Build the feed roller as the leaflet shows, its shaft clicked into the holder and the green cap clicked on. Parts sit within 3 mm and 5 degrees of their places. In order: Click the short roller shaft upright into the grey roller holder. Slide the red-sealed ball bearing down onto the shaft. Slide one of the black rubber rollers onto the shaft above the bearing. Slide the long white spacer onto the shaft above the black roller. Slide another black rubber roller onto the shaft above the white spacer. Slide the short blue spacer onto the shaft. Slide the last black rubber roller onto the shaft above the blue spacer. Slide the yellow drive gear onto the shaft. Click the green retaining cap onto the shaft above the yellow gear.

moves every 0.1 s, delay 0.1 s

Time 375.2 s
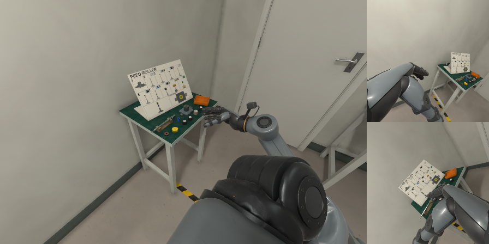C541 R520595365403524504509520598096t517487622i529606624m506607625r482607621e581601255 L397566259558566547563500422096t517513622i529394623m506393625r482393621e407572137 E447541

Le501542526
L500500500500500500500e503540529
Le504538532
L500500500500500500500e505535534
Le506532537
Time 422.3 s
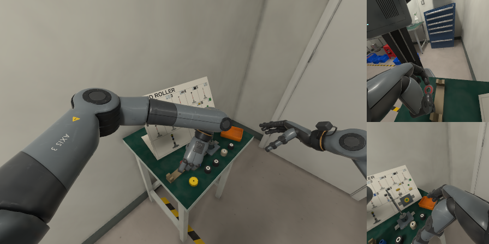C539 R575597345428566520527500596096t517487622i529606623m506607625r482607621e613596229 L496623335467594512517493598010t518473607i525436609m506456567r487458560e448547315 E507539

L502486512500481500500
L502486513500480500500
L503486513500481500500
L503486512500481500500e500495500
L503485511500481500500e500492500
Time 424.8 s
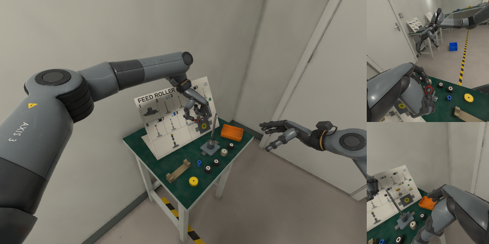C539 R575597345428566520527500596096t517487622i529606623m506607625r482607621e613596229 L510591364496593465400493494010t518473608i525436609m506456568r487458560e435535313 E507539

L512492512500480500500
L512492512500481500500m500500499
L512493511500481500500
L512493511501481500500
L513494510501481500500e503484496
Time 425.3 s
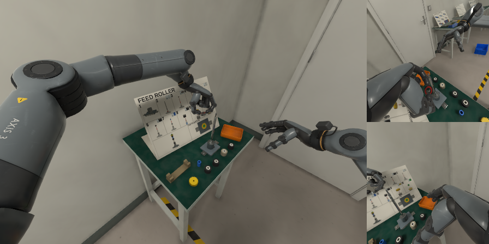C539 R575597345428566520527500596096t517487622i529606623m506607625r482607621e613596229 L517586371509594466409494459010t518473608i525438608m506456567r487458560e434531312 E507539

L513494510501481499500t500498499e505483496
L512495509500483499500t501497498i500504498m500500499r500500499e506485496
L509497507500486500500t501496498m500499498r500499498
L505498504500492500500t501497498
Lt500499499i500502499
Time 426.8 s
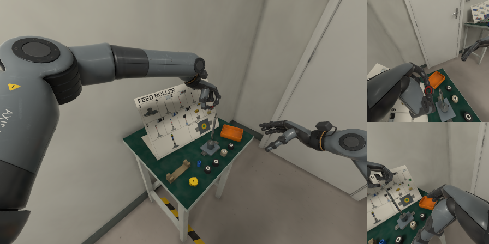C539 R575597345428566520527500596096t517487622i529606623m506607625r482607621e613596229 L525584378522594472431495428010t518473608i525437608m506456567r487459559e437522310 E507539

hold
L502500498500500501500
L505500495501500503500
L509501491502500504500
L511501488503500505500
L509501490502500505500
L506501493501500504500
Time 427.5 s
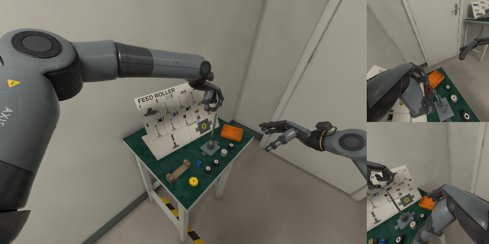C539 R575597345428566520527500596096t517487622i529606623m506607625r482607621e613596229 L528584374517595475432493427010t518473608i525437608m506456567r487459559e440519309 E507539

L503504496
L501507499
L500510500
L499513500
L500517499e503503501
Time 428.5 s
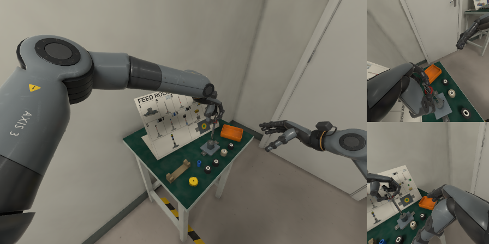C539 R575597345428566520527500596096t517487622i529606623m506607625r482607621e613596229 L530600373513596475432491427010t518473608i525437608m506456567r487459559e444523311 E507539

L500543500e509518505
L500542500e509520505
L499537500e507518504
L499530500
L500520499i500504498
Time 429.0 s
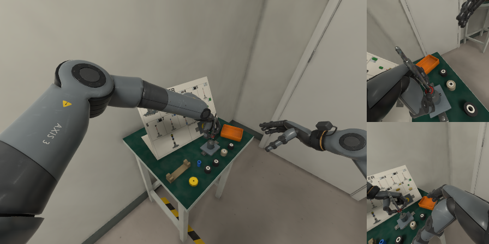C539 R575597345428566520527500596096t517487622i529606623m506607625r482607621e613596229 L529622373513596475432490427009t517473608i525438609m506456568r487459560e448533314 E507539

L500512499
L500506500
Lt500498499i500503499
Lt500499500i500501500
Lt500501500i500499500
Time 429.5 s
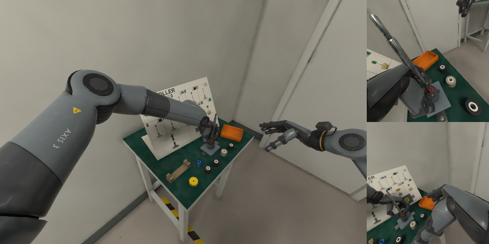C539 R575597345428566520527500596096t517487622i529606623m506607625r482607621e613596229 L530629373513596476432491427009t517473608i525438609m506456568r487459560e449537314 E507539

Li500498500
Lt500503500i500497500
Lt500503500i500497500
Lt500506500i501493500m500500501r500500501
Lt500508500i501491500m500500504r500501504
Lt500505500m500500505r500501505
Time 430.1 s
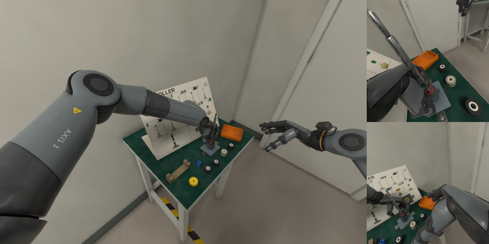C539 R575597345428566520527500596096t517487622i529606623m506607625r482607621e613596229 L529629373513596475432491427016t517477608i526433609m506456568r487459560e449537314 E507539

Lm500500505r500501505
hold
Lm500500502
Lr500500501
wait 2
Rm500499500
Rm500485500r501492501
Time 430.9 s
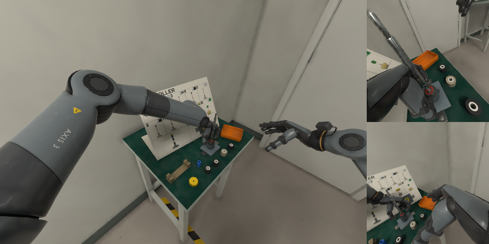C539 R575597345428566520527500596096t517487622i529606623m506607625r482607621e613596229 L529629373513596476432491427024t517482608i526426609m506456575r487460567e449537314 E507539

Rm500453486r503463497
Ri500499500m500445466r505438472
Rm500457454r504446451
Rm500481464r502471455
Rr500493475
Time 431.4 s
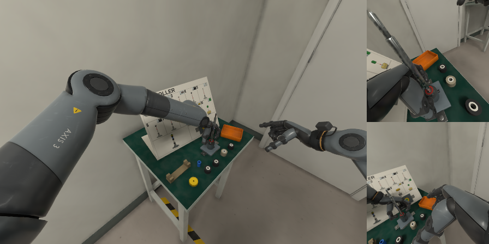C539 R575597345428566520527500596072t517487622i529605624m506547586r487542585e613596229 L529629373513596476432491427024t517482608i526426609m506456575r487460567e449537314 E507539

hold
Rr500500494
R498502499t500505502i499490502 L498498501
R494505498499500500500t500511502i498484502 L496494505
R487512497i499485501 L491487509
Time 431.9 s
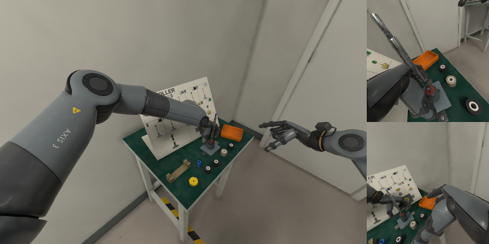C539 R574598344428566520527500596066t517489623i528600625m506544575r487540567e613596228 L529628373513596476432491427024t517482608i526426609m506456575r487460567e449537314 E507539

R480519496498501499500t500511501i499489500 L485479512
R473526494497502498500t500511500i499490500 L479470508500499499500
R466531492496502498500t500510500i499489500 L474464497500497497500e473470492
R463534491496501498500t500509500i499491500 L471461488500495497500
R463535490496501498500t500510500i500496500 L469458484499495497500
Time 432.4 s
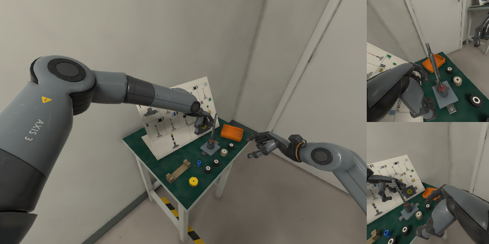C539 R561611341430569518529505595039t517507624i527580625m506544575r487540567e611598226 L519614375516596476434493425024t517482608i526426609m506456575r487460567e439530312 E507539

R466532491496502498500t500509500i500498500e491511501 L468458482498495497500
R470529493496502498500t500505499i499490498m500500499r500500499e490512502 L467459482498495497500
R477522495497501498500t500497500i500499500e491509502 L465461481499495496500
R485514496t500501500 L463462479499494495500
R491508497 L461464478498491494500
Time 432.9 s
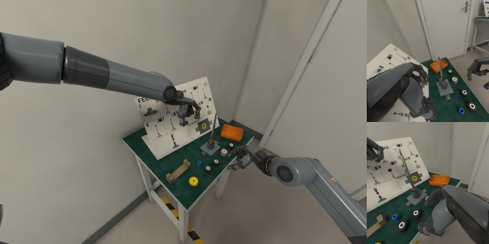C539 R545626337433572515532510594028t517514624i526573625m506544575r487540566e607604227 L502592366526594478441497419024t517482608i526426609m506456575r487460567e420512300 E507539

Ri500502500r500500501 L459467477498489493500
L459471477497487492500
L460476477497486491500e452510454
L465484480497485490500e452524458
L473495485497485489500e461530467
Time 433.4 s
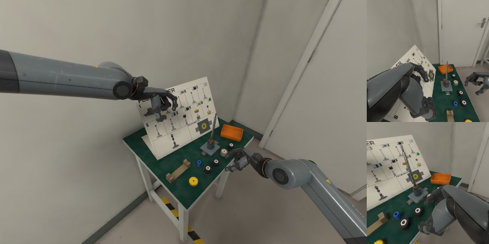C539 R544627337433572515532510594027t517516624i526576625m506544575r487540567e606604227 L481576354545588483461502408024t517482608i526426609m506456575r487460567e395507278 E507539

L484506491498485489500e472528477
R500500501499501500500 L494515496498485490500e483524488
L502519500498486490500e489522498
R501500500500500500500 L506521502498488490500e494521506
L508522503498489491500e496520510
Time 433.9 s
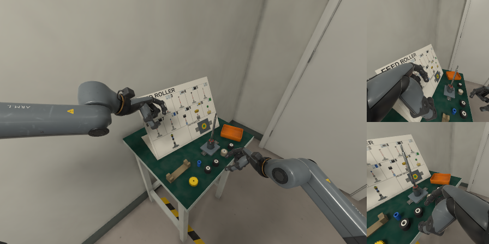C539 R544627337433573515533510594027t517516624i526576625m506544575r487540567e606605227 L477581351563577495488503401024t517482608i526426609m506456575r487460567e382522267 E507539

L510524504498490492500
L511525504499489491500
L510522504499490492500
L507516503499493494500
L504509502
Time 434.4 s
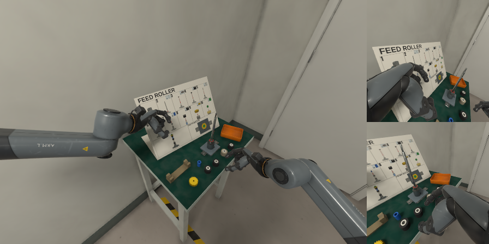C539 R544627337433573515532510594027t517516624i526576625m506544575r487540567e606604227 L482593354573568506507501400024t517482608i526426609m506456575r487460567e381534274 E507539

R500500500 L502503500500499499500
hold
L500500500
hold
R499501501
R497504504
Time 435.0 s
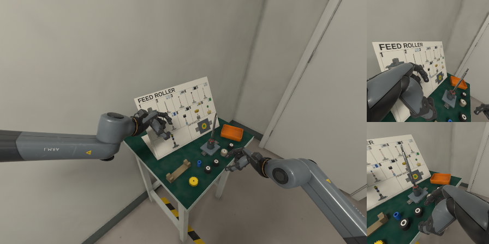C539 R544627337433573515532510594027t517516624i526576625m506544575r487540567e606604227 L483595354574567507509500400024t517482608i526426609m506456575r487460567e381536276 E507539

R495508509
R492513513
R490515514
R491514512
R491512509
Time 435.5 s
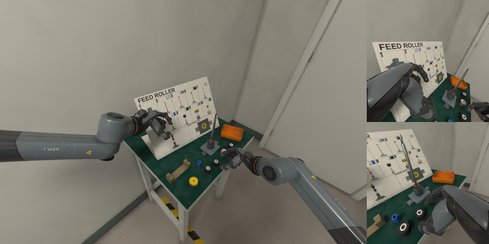C539 R540632342433573515532510594027t517516624i526576625m506544575r487540567e603607232 L483595354574567507509500400024t517482608i526426609m506456575r487460567e381536276 E507539

R491511506
R491510503t500505500i500495500
R492509502
R495506502t500505500i500495500
Rt500505500i500494500
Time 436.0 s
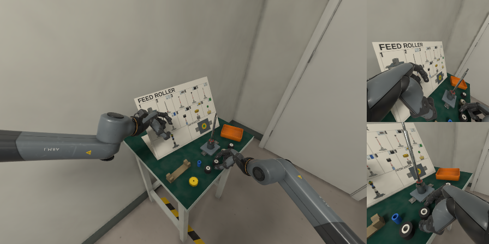C539 R535638345433573515532510594021t517520624i526572625m506544575r487540567e600609235 L483595354574567507509500400024t517482608i526426609m506456575r487460567e381536276 E507539

Rt500505500i500495500
Rt500505500i500494500
Rt500505500i500494500
Rt500503499i500497499r500500499
Rt500506498i499494498m500500499r500501498
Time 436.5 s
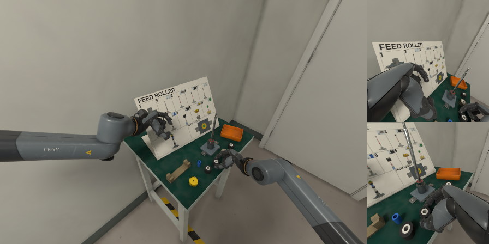C539 R535639345433573515532510594014t517525624i525567626m506544575r487540567e599610235 L483595354574567507509500400024t517482608i526426609m506456575r487460567e381536276 E507539

Rt501510497i499490496m500500497r500500497
Rt501511497r500500497
Ri499490497m500500497r500500497
Rm500500497r500500497
Rm500500497r500500497
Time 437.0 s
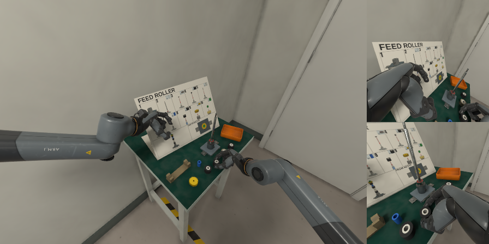C539 R535639345433573515532510594013t516526623i525566624m506544571r487540563e599610235 L483595354574567507509500400024t517482608i526426609m506456575r487460567e381536276 E507539

Rm500500497r500500497
R500497500
R500491500t503510498m500500497r500501497
R500483501e501499503
R501475503e501497507
R501468508i499489497m500500497r500501499e503494513
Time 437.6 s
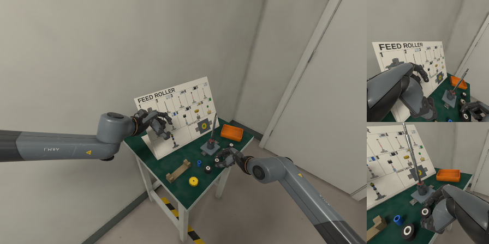C539 R535635345433573515532510594013t516526623i525566625m506544566r487541558e600609236 L483595354574567507509500400024t517482608i526426609m506456575r487460567e381536276 E507539

R502463513500499500500e505490521
R503458518500498500500e504488527
R504455521500497500500e503486530
R505452522500497500500e502484532
R505452521500498500500e501482533
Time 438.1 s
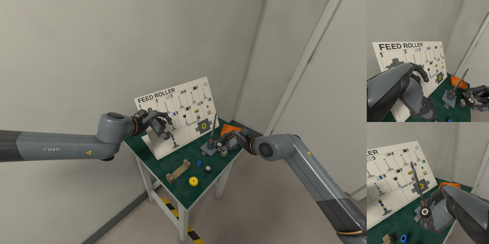C539 R536617352433573514531510595013t516526623i525566625m506544563r487542557e602604247 L483595354574567507509500400024t517482608i526426609m506456575r487460567e381536276 E507539

R504452521500498500500e499480533
R504452522500498500500e498479532
R503456520e497479530
R503463517500499500500e497481525
R503471513501499500500e497485518
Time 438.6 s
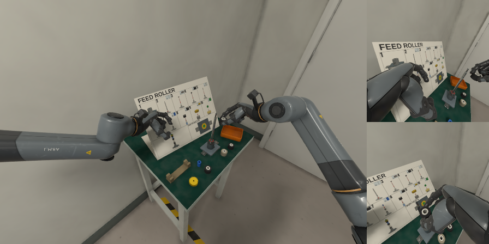C539 R539590365432573511527510596013t516526623i525566625m506544563r487542557e601593265 L483595354574567507509500400024t517482608i526426609m506456575r487460567e381536276 E507539

R502480509501499500500
R501489505
hold
hold
hold
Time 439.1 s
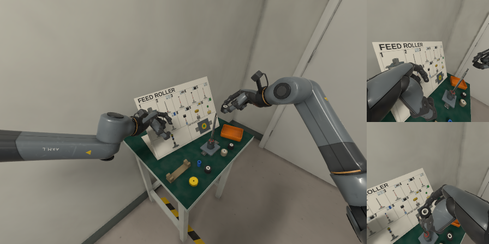C539 R540580369432573510525510596013t516526623i525566625m506544563r487542557e600588271 L483595354574567507509500400024t517482608i526426609m506456575r487460567e381536276 E507539

hold
hold
R496500500
R492501501499500500500
R487503502
R484504503498500499500
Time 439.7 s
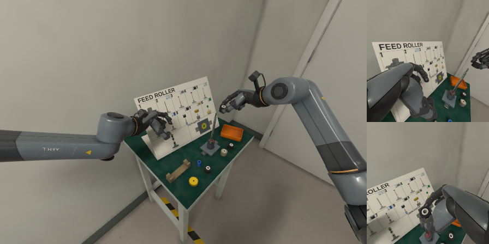C539 R538581369432573510525510596013t516526623i525566625m506544563r487542557e599588271 L483595354574567507509500400024t517482608i526426609m506456575r487460567e381536276 E507539

R486502503
R490502502
R496504501
R499507500
R500510500
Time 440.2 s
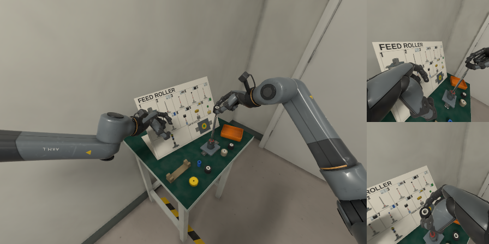C539 R532582370433574509525512596013t516526623i525566625m506544563r487542557e597588274 L483595354574567507509500400024t517482608i526426609m506456575r487460567e381536276 E507539

R500513500
R500516500
R500519500e497511494
R500526500t504510498m500501500r500501499e496513492
R500532500e497514489
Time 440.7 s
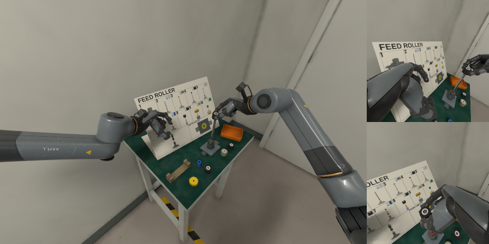C539 R532590370433574509525512596013t517526623i525566625m506544563r487542557e597591272 L483595354574567507509500400024t517482608i526426609m506456575r487460567e381536276 E507539

R501538500e498515488
R501542500e497516487
R500542500e496515488
R500541500e495514489
R500535500e495511491
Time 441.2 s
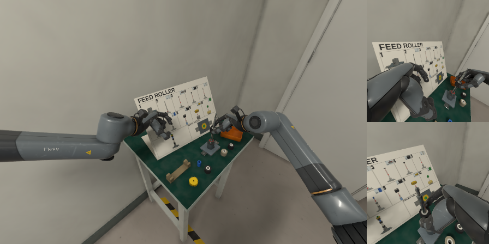C539 R532610370433574509525512596013t518525623i525565625m506545563r486543556e595599265 L483595354574567507509500400024t517482608i526426609m506456575r487460567e381536276 E507539

R500528500e495509493
R500520500
R500513500
R500506500t501511498
Rt500508498i499492498
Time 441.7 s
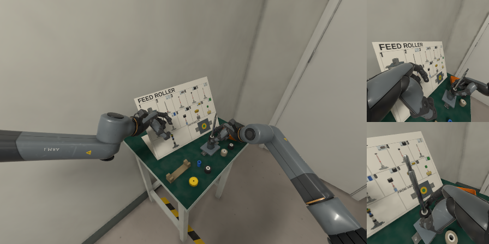C539 R532624370433573509525512596014t518525623i525565625m506545563r486543556e593604262 L483595354574567507509500400024t517482608i526426609m506456575r487460567e381536276 E507539

Rt501503499i500497499
Rt501499500i500501500
Rt501499500i500501500
Rt500498500i500502500
Rt500498500i500502500
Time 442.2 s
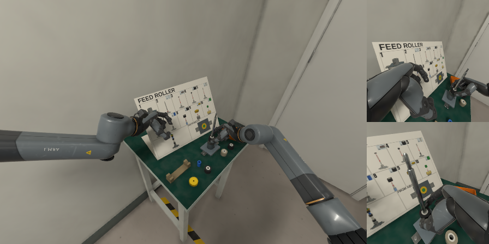C539 R532625370433573509525512596016t518523623i525567625m506545563r486543556e593604262 L483595354574567507509500400024t517482608i526426609m506456575r487460567e381536276 E507539

Rt500494500i500506500m500500502r500499502
Rt500493500i501508500m500499505r500499505
Rt500495500m500498507r500499505
Rt499498500m500499508r500499505
Rm500500506r500499505
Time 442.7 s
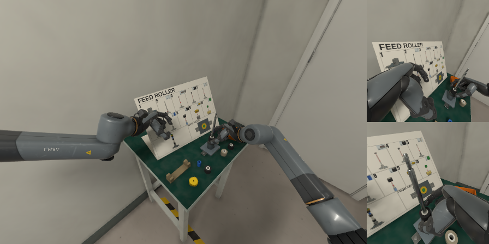C539 R532625370433573509525512596026t517517623i526575625m506543569r487542561e593604262 L483595354574567507509500400024t517482608i526426609m506456575r487460567e381536276 E507539

Rm500501504r500499505
hold
Rm500500501
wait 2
Lt500500501i500499502
Lt500504507i501493509
Lt499515514i501481515
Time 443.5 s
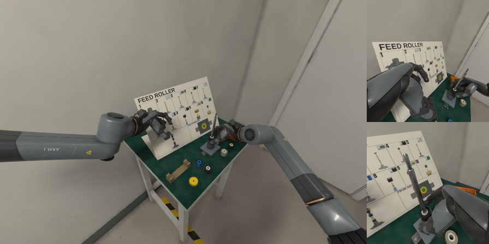C539 R532625370433573509525512596027t517517623i526576625m506544575r487541566e593604262 L483595354574567507509500400025t517482609i526425611m506456575r487460567e381536276 E507539

Lt500526513i502475512
Lt500525507i502481506
hold
Li500495499
Lt500503499
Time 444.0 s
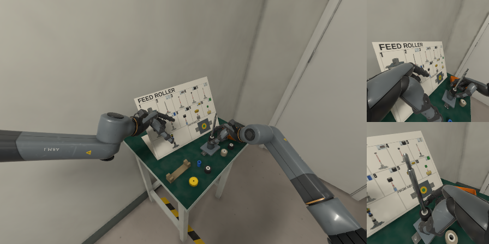C539 R532625370433573509525512596027t517517623i526576625m506544575r487541566e593604262 L483595354574567507509500400067t517510623i529398625m506456575r487460567e381536276 E507539

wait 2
R505496500 L496499497501501501500t500496501i499505501
R511491499 L490498493502502503500t500490502i499510501
R518484496 L482496487504505506500t500485502i499512501
R525480491t500502500i500498500 L476495482505507508500t500485501i499512500
R531478485501500501500t501504500i500497500 L468495481507509510500t500489500i499511500
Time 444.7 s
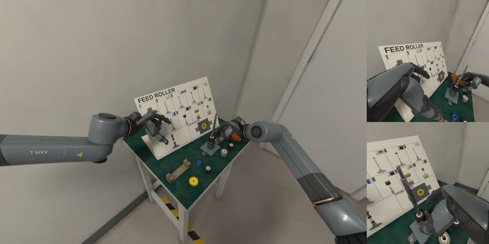C539 R538620369433574509525512596027t517517623i526576625m506544575r487541566e595602261 L477594350570571506504505400053t517501624i528406625m506456575r487460567e379534271 E507539

R535477479504500502500t500502500i500499500e518499474 L463497482508510512500t500490500i499511500
R538476474505500503500t500503500i500497500e518500467 L461499488509511513500t500488500i499511500
R539476471505501503500t500499500i500501500e518498465 L462503495509511514500t500488500i499511500
R540476471504501502500e517496464 L467506503508511514500i499512500
R539477472504500502500 L471509509508511514500t500493500i500505500
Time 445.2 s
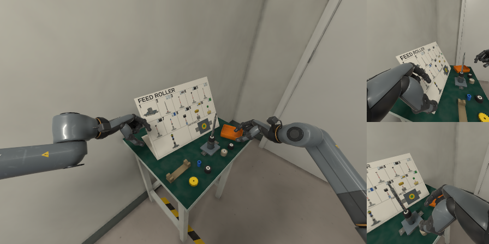C539 R558607357430570515527505596023t517519623i526573625m506544575r487541566e606600247 L457594344554584507483518403027t517484624i526424625m506456575r487460567e375531251 E507539

R535479475504500503500 L473511516508511514500t500502500
R529482479504500502500 L473513522509511514500t500498499i499506499m500500499r500500499
R521487485 L475515528509511514500t500499500i500503500m500500501r500500501
R513492491501500501500 L476516532508510514500t500498500r500500501
R507497496 L480517535508510514500t500493499i499504499m500500499r500500499
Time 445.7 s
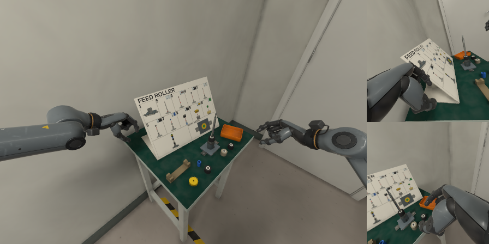C539 R573597346429567520527500596025t517518623i526575625m506544575r487541566e611598232 L442601355533594511459525413020t517480624i525432625m506456575r487460567e375531254 E507539

L485517536509511514500t500499500i500500499m500500499r500500499
L491516536509511513500t500498500i500499500m500499500
L495516538509510513500m500500501r500500501
L500517540509510514500i500498501
L506517542509511514500
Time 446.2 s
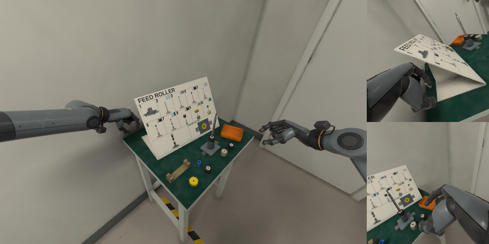C539 R574597345428567520527500596025t517518623i526575625m506544575r487541566e611598230 L436609373515597520439525425017t517477624i526431625m506456575r487460566e380533272 E507539

L512517542509511513500e522511539
L516516541509510513500e525512538
L516513537509509512500e525511533
L514511530507507510500
L510507522506505507500
